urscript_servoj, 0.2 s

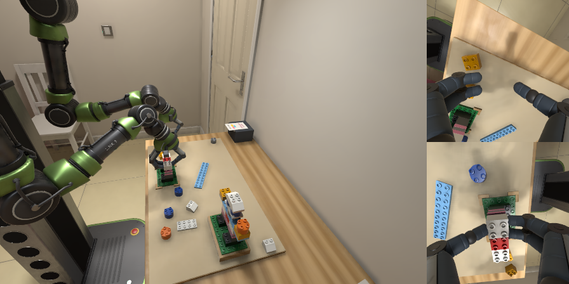R joints -42 -7 117 -23 -79 -144, 387 -2 88, -4 -1 -100, -100 -6 4, 25, tips 0 -21 128, 12 21 130, -12 21 129. L joints 0 -19 124 -15 -68 -157, 403 249 75, 0 0 -100, 92 38 0, 48, tips 0 33 129, 12 -32 130, -12 -32 130. Torso joints 630. Base. Camera 409 -617 601, 21 81 -55, 97 -22 5
servoj([-0.7263, -0.1254, 2.0351, -0.4016, -1.3819, -2.5046]) # right
rq_move(204) # right
set_thumb([0.000, -0.021, 0.128]) # right
set_index([0.012, 0.021, 0.130]) # right
set_middle([-0.012, 0.021, 0.129]) # right
servoj([0.0066, -0.3230, 2.1609, -0.2591, -1.1914, -2.7421]) # left
rq_move(158) # left
set_thumb([0.000, 0.033, 0.129]) # left
set_index([0.012, -0.032, 0.130]) # left
set_middle([-0.012, -0.032, 0.130]) # left
set_torso([0.630])
set_base([0.000, 0.000, 0.0000])

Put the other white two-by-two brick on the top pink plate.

servoj([-0.7261, -0.1300, 2.0171, -0.4038, -1.3608, -2.4961]) # right
rq_move(235) # right
set_thumb([0.000, -0.002, 0.118]) # right
set_index([0.012, 0.004, 0.121]) # right
set_middle([-0.012, 0.004, 0.120]) # right
set_thumb([0.000, 0.032, 0.129]) # left
set_index([0.012, -0.033, 0.130]) # left
set_base([0.000, 0.000, 0.0002])
